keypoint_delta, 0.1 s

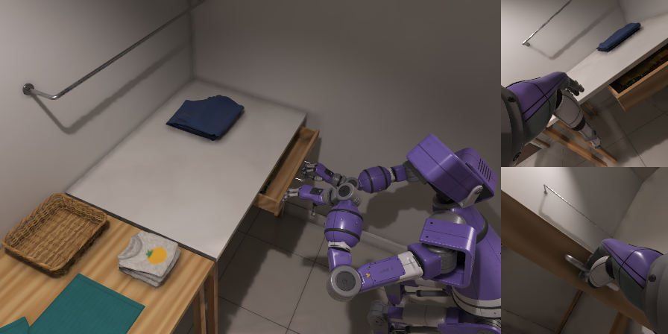R 321 1299 1328, -76 55 35, -50 -84 23, 0, tips 11 51 120, 19 48 122, 4 53 124, -12 48 120. L 248 1113 981, -27 95 15, 83 31 -46, 96, tips 15 12 123, 21 -106 124, 4 -106 126, -13 -106 122. Base. Camera 2032, 4 69 72, 100 -5 0

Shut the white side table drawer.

R484496510500500501500500501t507523487i501489494m501493496 L500500500497499502504502498t500500500i500500500m500500500r500501500 B500500500
